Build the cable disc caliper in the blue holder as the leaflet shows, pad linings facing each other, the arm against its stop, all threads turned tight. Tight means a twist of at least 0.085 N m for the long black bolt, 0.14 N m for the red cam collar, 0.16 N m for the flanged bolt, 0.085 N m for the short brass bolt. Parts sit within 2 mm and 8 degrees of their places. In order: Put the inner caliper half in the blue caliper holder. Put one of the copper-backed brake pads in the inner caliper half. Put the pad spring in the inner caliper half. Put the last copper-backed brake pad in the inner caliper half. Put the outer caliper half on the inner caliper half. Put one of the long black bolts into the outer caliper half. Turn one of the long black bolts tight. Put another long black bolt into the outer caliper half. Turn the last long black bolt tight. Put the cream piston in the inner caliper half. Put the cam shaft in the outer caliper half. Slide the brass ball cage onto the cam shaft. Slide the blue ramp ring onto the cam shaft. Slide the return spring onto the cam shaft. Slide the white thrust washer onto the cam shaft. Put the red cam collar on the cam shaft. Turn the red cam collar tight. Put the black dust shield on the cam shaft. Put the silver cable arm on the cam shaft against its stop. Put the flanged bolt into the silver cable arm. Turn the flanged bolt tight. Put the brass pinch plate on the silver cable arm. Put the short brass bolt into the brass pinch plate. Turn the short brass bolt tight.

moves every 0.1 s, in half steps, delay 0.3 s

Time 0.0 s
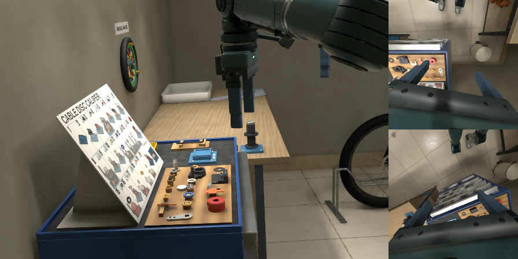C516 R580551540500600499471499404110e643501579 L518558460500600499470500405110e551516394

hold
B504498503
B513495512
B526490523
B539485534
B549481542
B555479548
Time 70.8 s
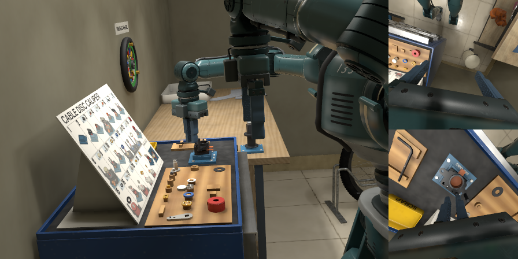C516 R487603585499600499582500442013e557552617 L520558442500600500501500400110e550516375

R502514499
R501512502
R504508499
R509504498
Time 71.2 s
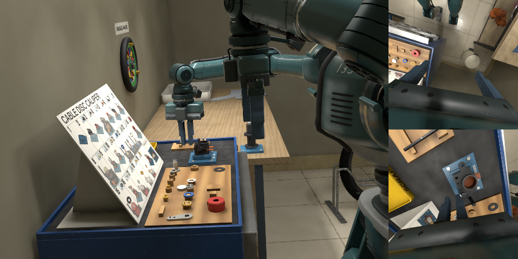C516 R484605584500600500597500475013e553552616 L520558442500600500501500400110e550516375

R509500505
R507500512
R506500516
R506500516
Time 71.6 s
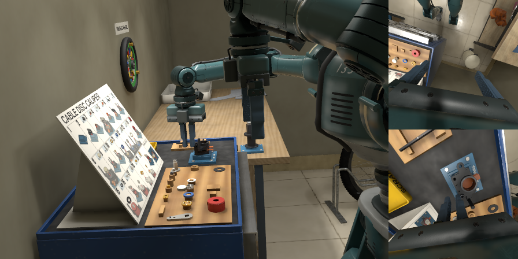C516 R485607584499600500597500475012e554552616 L520558442500600500501500400110e550516375

R500500513
R494502505
R487502485
R487500469
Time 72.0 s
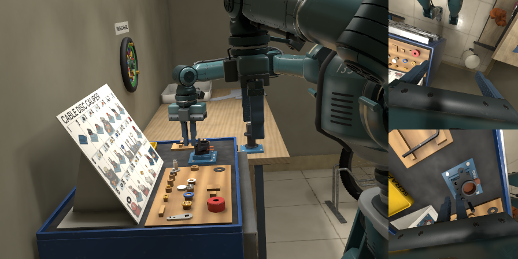C516 R486607587499600499597501474012e556552617 L520558442500600500501500400110e550516375

R498498476
R508498491
R510500509
R508500519
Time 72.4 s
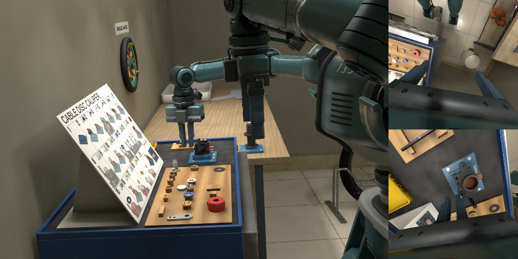C516 R484607584500600500597500475013e554552616 L520558442500600500501500400110e550516375

R509502526
R509502526
R503502519
R494502508
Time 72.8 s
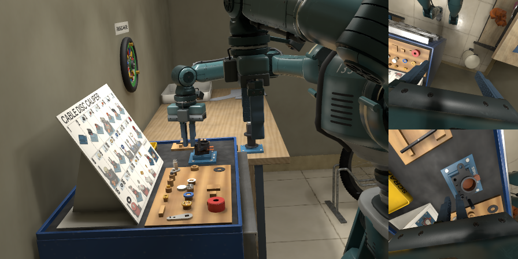C516 R485607585499600499597501475012e555552617 L520558442501600500501500400110e550516375

R487500482
R486500462
R496500467
R505500488
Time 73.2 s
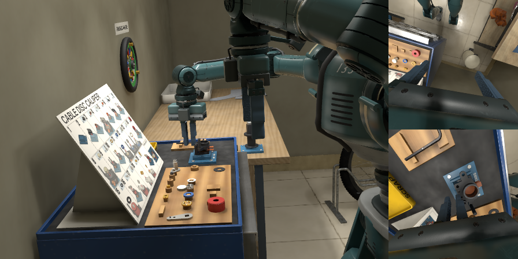C516 R485607588499600499597500474013e556552617 L521558442500600500501500400110e550516375

R510500509
R509500521
R510500528
R509500526
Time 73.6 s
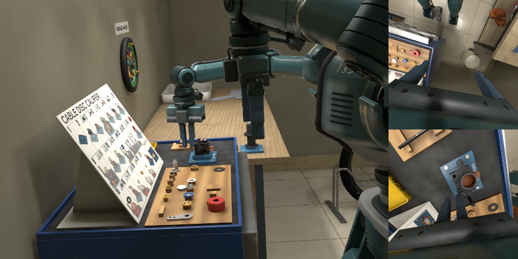C516 R485607583499600500597501474013e554553616 L520558442500600500501500400110e550516375

R503502519
R494502508
R487500482e481494493
R486500462
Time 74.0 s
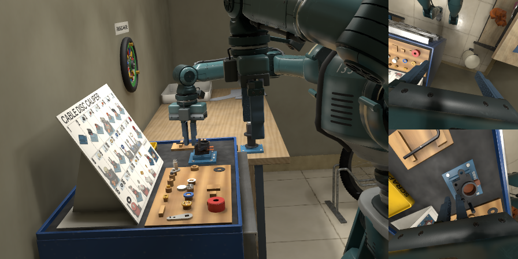C516 R486607588499600499597501474013e557553617 L520558442500600500501500400110e550516375

R496500470
R507500489
R509500508
R508500519
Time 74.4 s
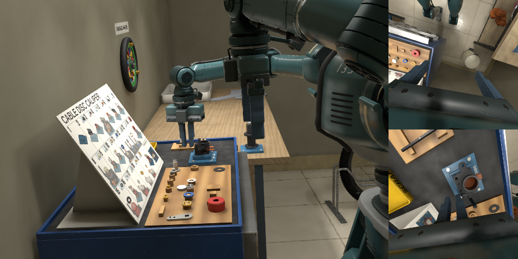C516 R484607584500600500597500475013e554552616 L520558442500600500501500400110e550516375

R510500528
R510500528
R501502520
R494502508
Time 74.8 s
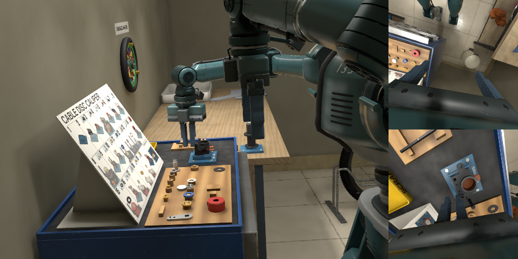C516 R485607585499600499597501475012e555552617 L520558442501600500501500400110e550516375

R487500482
R486500462
R497500469
R505500488
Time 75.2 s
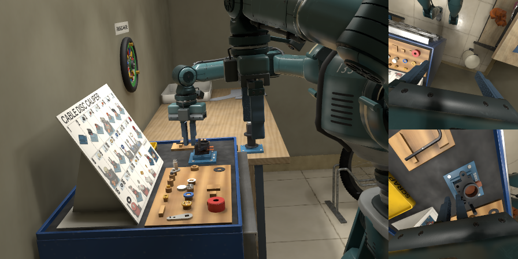C516 R485607588499600499597500474013e556552617 L520558442500600500501500400110e550516375

R509500508
R509500521
R510500528
R509500529
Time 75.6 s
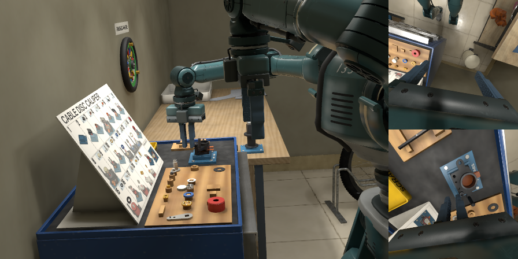C516 R485607583499600500597501474013e554552616 L520558442500600500501500400110e550516375

R501502520
R494502505
R488500479
R488500463
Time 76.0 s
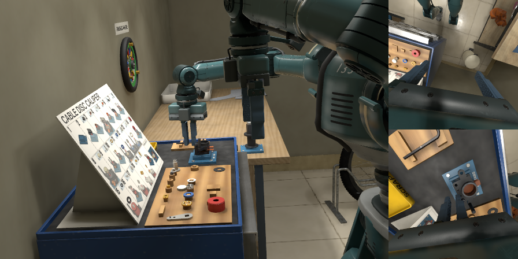C516 R486607588499600499597501474013e557552617 L520558442500600500501500400110e550516375

R496500470
R505500488
R509500508
R509500521
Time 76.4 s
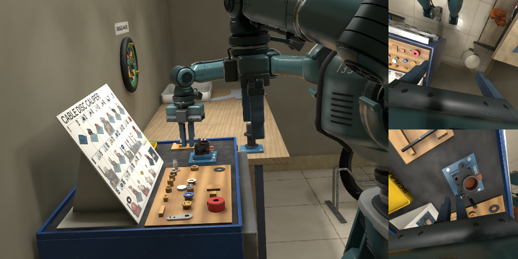C516 R484607584499600500597500475013e554553616 L520558442500600500501500400110e550516375

R509500526
R509500526
R503502519
R495502509
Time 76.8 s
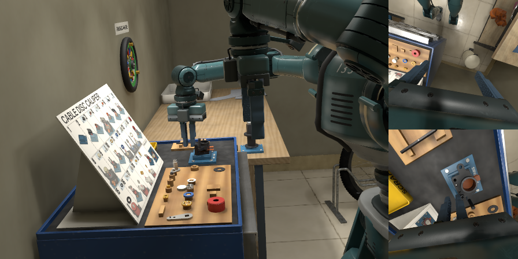C516 R486607586499600499597501475012e555553617 L520558442500600500501500400110e550516375

hold
hold
hold
hold
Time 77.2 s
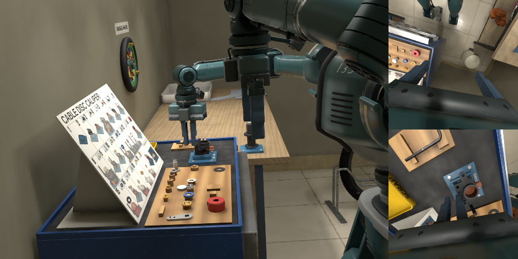C516 R486607589500600499597500474013e557553617 L520558442500600500501500400110e550516375

hold
R492500478e485494494
R488500458e478494489
R496500464
R508500488
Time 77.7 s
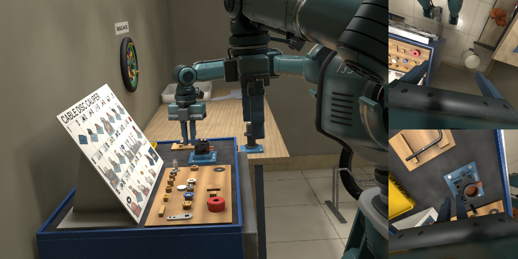C516 R485607589499600499597500474013e556553617 L520558442500600500501500400110e550516375

R510500509
R508500522
R510502531
R510502531
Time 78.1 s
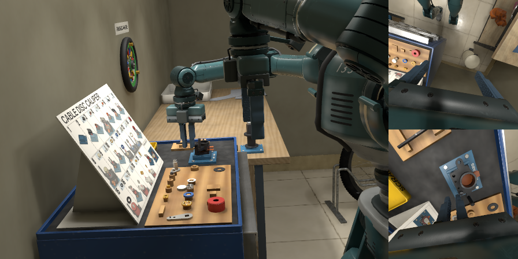C516 R485607583499600499597501475012e554552616 L520558442500600500501500400110e550516375

R504502520
R495502507
R487500482
R486498462
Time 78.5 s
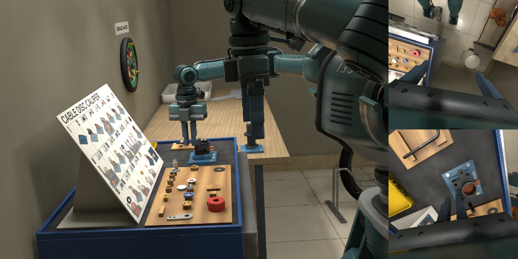C516 R486607588499600499597501474012e557552617 L520558442500600500501500400110e550516375

R496500467
R505500488
R510500509
R509500521
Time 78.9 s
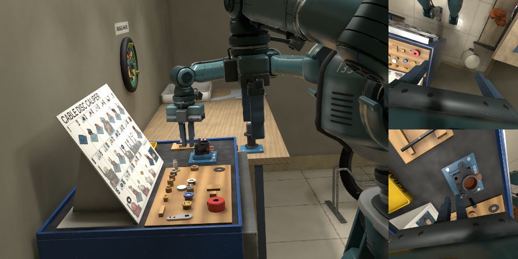C516 R484607583500600500597500474013e554552616 L520558442500600500501500400110e550516375

R510502528
R509502529
R502502522
R495502507
